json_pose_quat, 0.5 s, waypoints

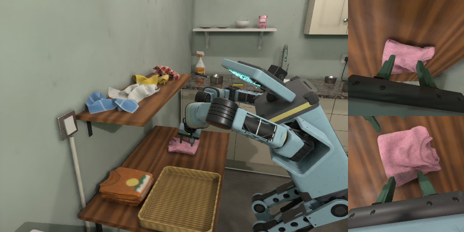R 550 -106 881, 22 38 -90, 98 -10 20, 50. L 555 30 878, 23 -40 -89, 97 10 21, 50. Base. Camera 321 1162 1491, 24 -90 -37, -97 -26 -1
{"right": {"position": [0.550, -0.106, 0.881], "rotation": [0.065, -0.709, -0.668, -0.217], "gripper": 0.050}, "left": {"position": [0.555, 0.030, 0.878], "rotation": [0.228, 0.669, 0.704, -0.067], "gripper": 0.050}, "base": [0.000, 0.000, 0.000]}

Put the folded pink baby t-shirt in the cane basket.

{"right": {"position": [0.522, -0.099, 0.838], "rotation": [0.021, -0.710, -0.689, -0.144]}, "left": {"position": [0.529, 0.018, 0.838], "rotation": [0.148, 0.691, 0.708, -0.018]}}
